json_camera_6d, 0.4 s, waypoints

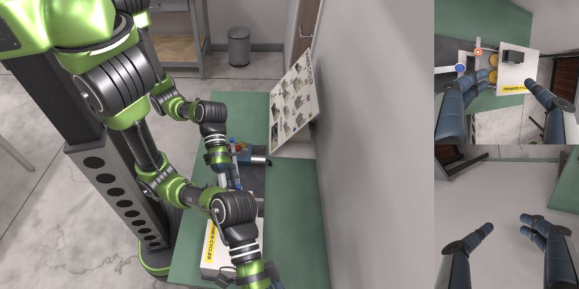R 124 347 531, 47 84 26, 18 -38 91, 45, tips 0 -31 145, 12 31 147, -12 30 146. L 42 136 781, 32 86 39, -16 45 -88, 60, tips 0 39 146, 12 -38 147, -12 -38 147. Base. Camera 901, -8 -64 -76
{"right": {"position": [0.124, 0.347, 0.531], "rotation": [-0.865, 0.377, 0.329, 0.178, -0.384, 0.906], "gripper": 0.045, "thumb": [0.000, -0.031, 0.145], "index": [0.012, 0.031, 0.147], "middle": [-0.012, 0.030, 0.146]}, "left": {"position": [0.042, 0.136, 0.781], "rotation": [0.934, -0.218, -0.283, -0.160, 0.455, -0.876], "gripper": 0.060, "thumb": [0.000, 0.039, 0.146], "index": [0.012, -0.038, 0.147], "middle": [-0.012, -0.038, 0.147]}, "base": [0.000, 0.000, 0.000]}

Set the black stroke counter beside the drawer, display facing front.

{"right": {"position": [0.125, 0.348, 0.530], "rotation": [-0.866, 0.377, 0.329, 0.178, -0.384, 0.906], "gripper": 0.045, "thumb": [0.000, -0.031, 0.145], "index": [0.012, 0.031, 0.146], "middle": [-0.012, 0.031, 0.146]}, "left": {"position": [0.042, 0.134, 0.782], "rotation": [0.930, -0.232, -0.287, -0.162, 0.443, -0.882], "gripper": 0.060, "thumb": [0.000, 0.039, 0.146], "index": [0.012, -0.038, 0.147], "middle": [-0.012, -0.037, 0.147]}, "base": [0.000, 0.000, 0.000]}
